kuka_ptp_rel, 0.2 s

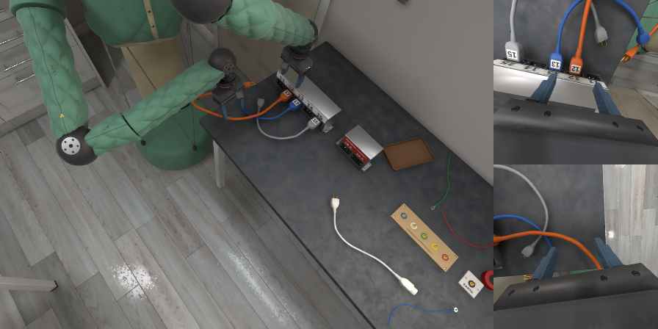R joints 64 3 -87 117 -129 100 78, 476 264 125, 23 12 -97, 48 -88 0, 69. L joints 116 -11 127 139 -83 -51 -8, 404 512 155, 1 0 -100, -91 -40 0, 70. Torso joints 723. Base. Camera 1079 91 1053, -37 16 -91, 26 96 6

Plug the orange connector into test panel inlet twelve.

R: PTP_REL {A1 1.19, A2 -0.25, A3 0.62, A4 0.57, A5 1.51, A6 0.60, A7 0.69}
L: PTP_REL {A1 1.45, A2 -0.68, A3 -1.12, A4 0.32, A5 -2.50, A6 -0.27, A7 1.45}
SET_torso({t1 0.9})
